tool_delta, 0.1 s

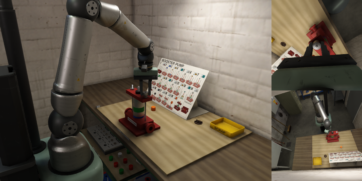R 44 377 966, 0 100 0, -100 0 2, 27. Base. Camera 597, 0 35 94, 100 1 0

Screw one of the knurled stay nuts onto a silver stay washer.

R500500500500500550473
